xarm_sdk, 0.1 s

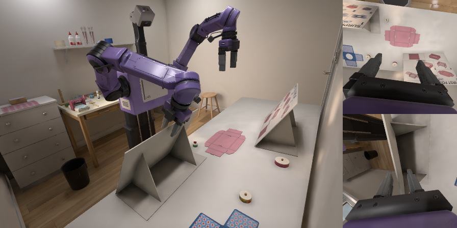R 484 -230 250, -49 -3 -87, 87 9 -49, 40. L 513 160 431, 0 0 -100, 0 100 0, 94. Camera 934 -623 552, -69 63 -37, 70 71 -9
right.set_servo_cartesian([484.3, -230.5, 250.0, -150.9, -1.2, 95.2])
right.set_gripper_position(359)
left.set_servo_cartesian([513.3, 160.0, 431.0, 180.0, 0.0, 180.0])
left.set_gripper_position(850)

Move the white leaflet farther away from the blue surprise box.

right.set_servo_cartesian([483.3, -230.1, 248.5, -150.9, -1.3, 95.1])
left.set_servo_cartesian([513.2, 160.1, 431.0, 180.0, 0.0, 180.0])
